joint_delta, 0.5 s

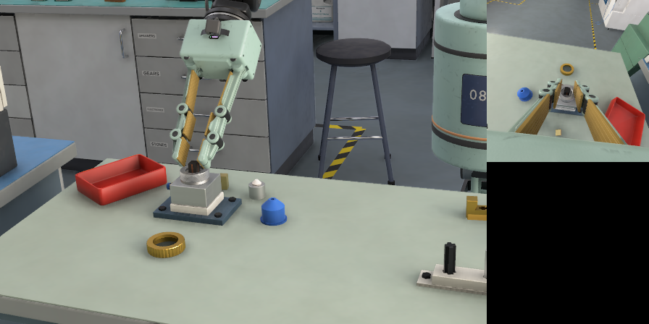R joints 41 46 121 -52 -38 14, 768 -418 110, 73 1 -68, 1 -100 0, 33. Torso joints 156. Camera 1909 165 608, -85 -37 -38, -37 93 -6

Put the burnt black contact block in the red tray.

R500500501504499497476
